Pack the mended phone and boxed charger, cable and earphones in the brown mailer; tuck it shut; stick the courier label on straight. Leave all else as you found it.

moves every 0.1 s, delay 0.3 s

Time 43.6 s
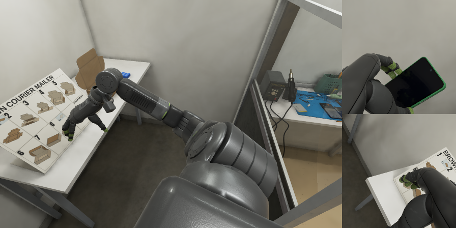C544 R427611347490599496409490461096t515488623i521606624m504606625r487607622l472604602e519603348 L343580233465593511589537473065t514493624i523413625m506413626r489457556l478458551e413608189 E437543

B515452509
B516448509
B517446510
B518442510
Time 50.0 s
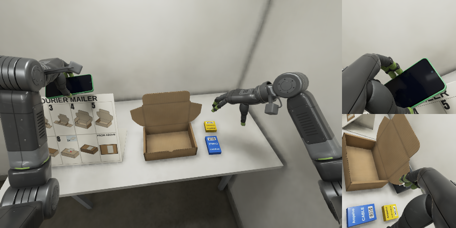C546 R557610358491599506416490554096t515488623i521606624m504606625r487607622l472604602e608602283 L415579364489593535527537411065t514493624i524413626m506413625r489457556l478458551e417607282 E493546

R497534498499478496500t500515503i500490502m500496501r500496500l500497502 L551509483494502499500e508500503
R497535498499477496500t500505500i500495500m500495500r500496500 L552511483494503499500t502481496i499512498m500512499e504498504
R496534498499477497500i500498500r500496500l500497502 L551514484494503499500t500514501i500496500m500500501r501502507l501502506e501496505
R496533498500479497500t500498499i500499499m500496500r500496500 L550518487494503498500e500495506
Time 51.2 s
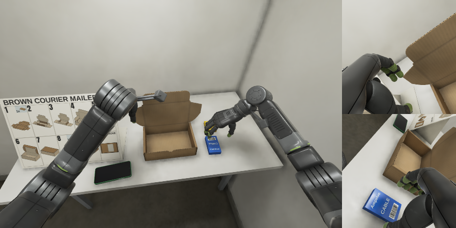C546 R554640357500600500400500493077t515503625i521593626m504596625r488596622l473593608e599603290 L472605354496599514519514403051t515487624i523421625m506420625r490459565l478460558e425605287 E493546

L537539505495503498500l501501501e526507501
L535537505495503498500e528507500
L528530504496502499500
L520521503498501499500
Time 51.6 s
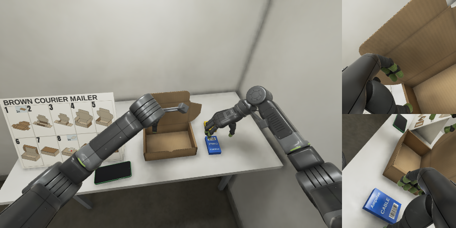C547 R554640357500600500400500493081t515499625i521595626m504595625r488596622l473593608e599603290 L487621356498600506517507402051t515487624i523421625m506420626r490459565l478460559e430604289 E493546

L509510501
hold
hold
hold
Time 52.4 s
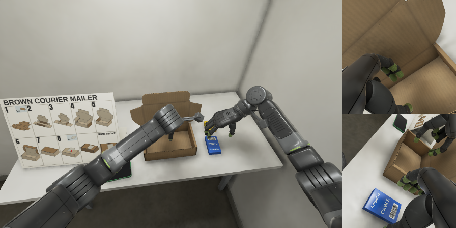C546 R554640357500600500400500493081t515499625i521595626m504595625r488596622l473593608e599603290 L500635358500600500514500401051t515487624i523421625m506420626r490459566l479461560e440607289 E493546

L470498476500499500500t500503500i500496500m500496500
L461498470500498500500m500498500
L456501467499497500500t500505500i500495500m500496500e460509477
L454504468499497500500t500502500i500498500m500498500e457507473
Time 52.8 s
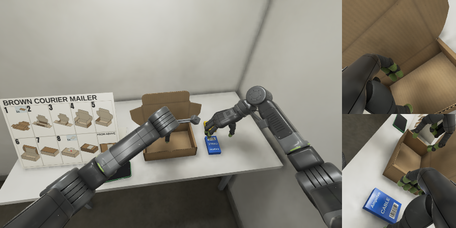C547 R554640357500600500400500493081t515499625i521595626m504595625r488596622l473593608e598603290 L495635354500600501514501401054t515488624i523419625m506418625r490459566l479461560e436608287 E493546

L454507471500498500500t500506500i500494500m500494500e458505470
L453510473500498500500t500502500i500499500m500498500e458502467
L452513473499498500500t500507500i500494500m500494500
L452513474499497500500t500502500i500498500m500498500
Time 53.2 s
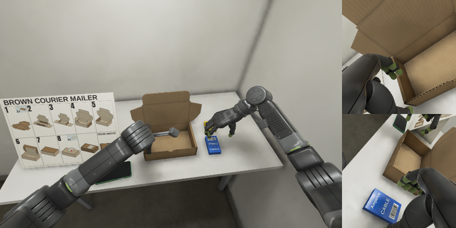C546 R554640357500600500400500493081t515499625i521595626m504595625r488596622l473593608e599603290 L477636341500600501518501402062t515492624i523414625m506415625r490459566l479461560e420612277 E493546

L453513475t500507500i500493500m500494500
L455513477500498500500t500502500i500498500m500498500
L464510481500498500500t500505500i500495500m500495500
L475506487m500496500e479488480
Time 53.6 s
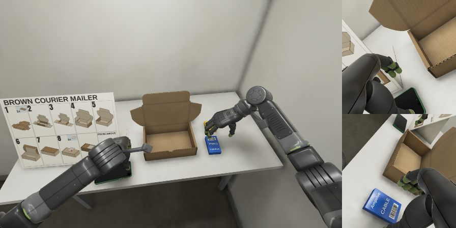C546 R554640358500600500400500493081t515499625i521595626m504595625r488596622l473593608e599603291 L455642329500600500521500402074t515498624i523408626m506409626r490459566l479461560e398611257 E493546

L487503493e488491491
hold
hold
hold
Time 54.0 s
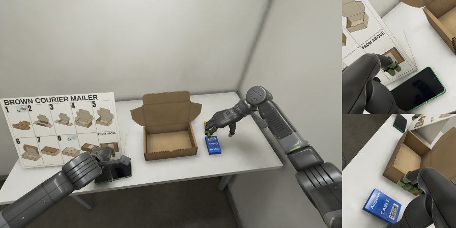C546 R555640358500600500400500493081t515499625i521595626m504595625r488596622l473593608e599603291 L443645324500600501523501403084t515502624i524404626m506404626r490459566l479461560e390607248 E493546

L499505500500499500500
L498513501
L498521502
L498524502500499500500
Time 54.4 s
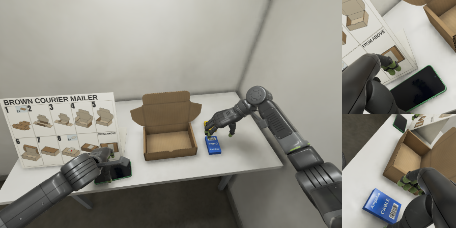C546 R554640358500600500400500493081t515499625i521595626m504595625r488596622l473593608e599603291 L443646323500600500524500403085t515503624i524403626m506403626r490459566l479461560e389607247 E493546

R500499499 L499523501
L500518500
L500514499
L500511499
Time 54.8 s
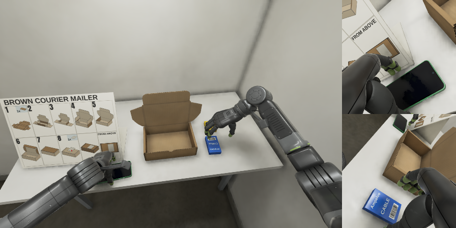C546 R554640358500600500400500493081t515499625i521595626m504595625r488596622l473593608e599603291 L442656324500600500525500403085t515503624i524403626m506403626r490459566l479461560e391609245 E493546

hold
L500504498
hold
L499504499
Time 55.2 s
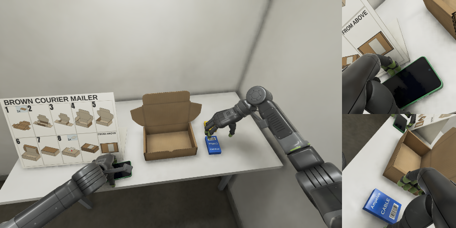C546 R554640358500600500400500493081t515499625i521595626m504595625r488596622l473593608e599603291 L442660325500600501525501403084t515503624i524403626m506404625r490459566l479461560e392610245 E493546

Lt500496501i500502500m501503501
L499503500t500490501i500508500m501509501
L499503501t500487501i500511500m501513501
L499503500t500488500i500506500
Lt500490500i500495500m500511500
Lt500501500i501500500m500501500
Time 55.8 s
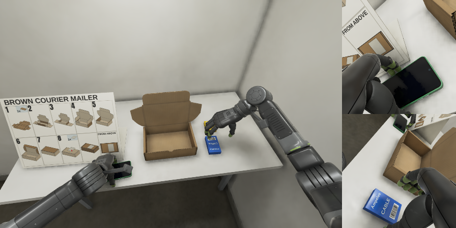C546 R554640358500600500400500493081t515499625i521595626m504595625r488596622l473593608e599603291 L442660325500600501525501403081t515502624i523406626m506405625r490459566l479461560e392611245 E493546

Lt501494500i500506500m500505499r500500499l500500499
Lt501485500i499512500m500509499r500500497l500500497
L499502498t501479499i499511500m499512499l501500497
L499494498r500500497
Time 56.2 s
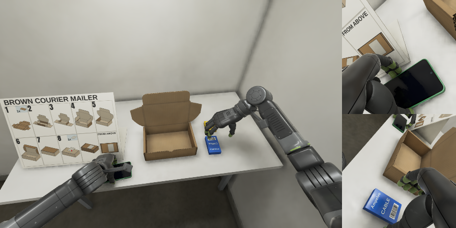C546 R554640358500600500400500493081t515499625i521595626m504595625r488596622l473593608e599603291 L442660326500600501525501403070t515495625i524409626m507412625r490459566l479461560e392610245 E493546

L499483498t501478498i499511499m500512498r500500497l501499497
L499468500m500512498e493491508
L501458500r500500497l500500498e493489512
L506452503r500499497l500500498e498492518
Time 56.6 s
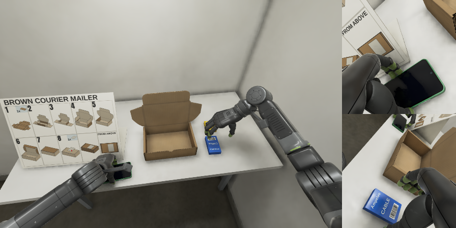C546 R554640358500600500400500493081t515499625i521595626m504595625r488596622l473593608e599603291 L442658325500600500525500403066t515494625i524414626m506413625r490459562l479461557e391610245 E493546

L513453507500501500500e506496526
L528468515500502500500e521505535
L541485523500503500500i500510500r499499498l500499498e534511540
L548495527e541512540
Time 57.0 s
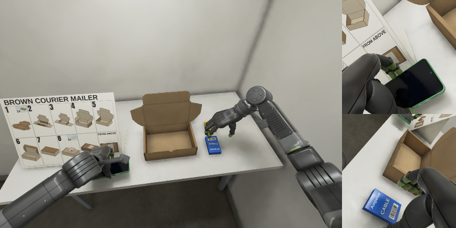C546 R555640358500600500400500493081t515499625i521595626m504595625r488596622l473593608e599603291 L443644326500600500525500403065t515494625i523414625m506414625r490459559l479461554e390607250 E493546

L548498527500502500500
L548498526500503500500
L547498526500503500500t500478498r500499499l500499499
L547498526501503500500
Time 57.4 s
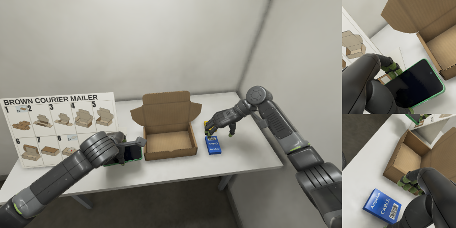C546 R555640358500600500400500493081t515499625i521595626m504595625r488596622l473593608e599603291 L458635334500600500522500402065t515494625i524414625m506414625r490458557l479459552e402610265 E493546

L546498526501503500500
L546498526501503500500e541491526
L543498524501502500500e538489523
L534499519501502499500e531491516
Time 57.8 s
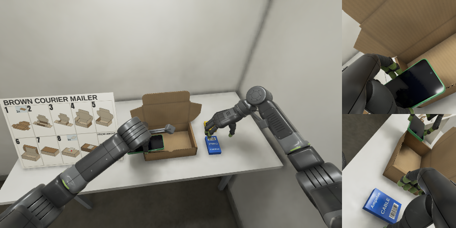C546 R554640357500600500400500493081t515499625i521595626m504595625r488596622l473593608e599603290 L481635348500600499517500401065t514494624i524414625m506414625r490457556l478458551e425611282 E493546

L523498513e522493509
L511498506
hold
hold
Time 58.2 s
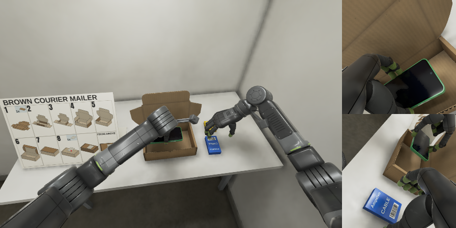C547 R554640357500600500400500493081t515499625i521595626m504595625r488596622l473593608e599603290 L497635357499600500514500401065t514494624i524414625m506414625r490457556l478458551e436607288 E493546

hold
hold
hold
L499499499
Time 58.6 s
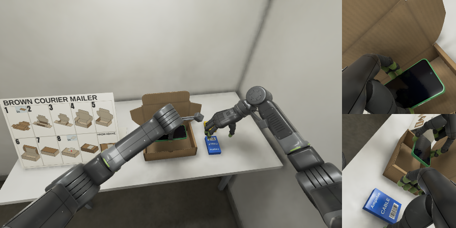C547 R554640357500600500400500493081t515499625i521595626m504595625r488596622l473593608e599603290 L500635358500600500514500401065t514494624i524414625m506414625r490457556l478458551e439606289 E493546

L498499499
hold
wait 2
R497506498 L499507500
R495515498 L499518502
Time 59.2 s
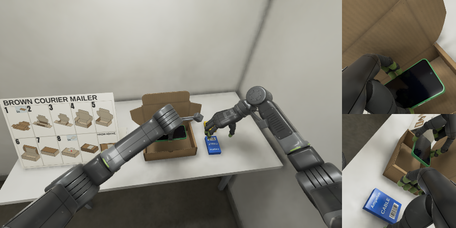C547 R554640357500600500400500493081t515499625i521595626m504595625r488596622l473593608e599603290 L500635359500600500514500401065t514494624i524414625m506414625r490457556l478458551e439606289 E493546

R493524497 L499530504
R492527498 L499536505500499500500
R493527498 L499535503
R496523498t500501500i500499500m500497500r500497500l500496501 L500528501t501483499i499508500m500509499
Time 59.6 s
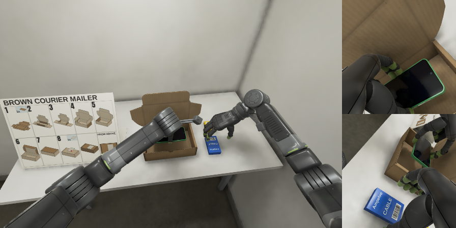C546 R553645357500600500400500493081t515499625i521595626m504595625r488596622l473593608e598604290 L499641360500600500514500401065t514494624i524414625m506414625r490457556l478458551e439607288 E493546

R499519498t500507500i500493500m500492500r500492500l500490501 L500521500t500494500i500503500m500503500
R500514499t500510500i500489500m500488500r500488500l499488501 L499515499t500501500i500499500m500499500e500502499
R499507499t500510500i500490500m500488500r500488500 L499507499t500501500i500499500m500499500
Rt500510500i500490500m500488500r500488500l500493499 L498501499t500501500i500498500m500498500
